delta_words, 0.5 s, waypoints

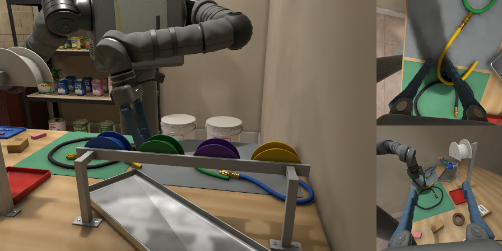R -485 131 764, 89 22 -39, -39 -1 -92, 124. L -123 312 790, 26 97 -4, -18 0 -98, 36. Camera 1191, 0 32 95, 100 0 0

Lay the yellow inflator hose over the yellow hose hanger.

R right 0 L right 1 down 11 tipleft 1 close 10
